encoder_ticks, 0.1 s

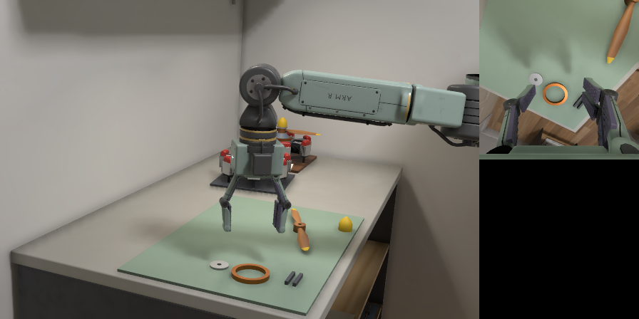R joints -89 101 89 72 80 94 74, 599 487 87, 0 -1 -100, -84 -55 1, 82. Torso joints 618. Base. Camera 262 1408 442, 36 -90 -24, -92 -38 5
1032,3193,3064,2871,2954,3119,2884,82,618,0,0,2048

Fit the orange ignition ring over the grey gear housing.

1035,3184,3079,2804,2967,3110,2879,82,618,0,0,2048
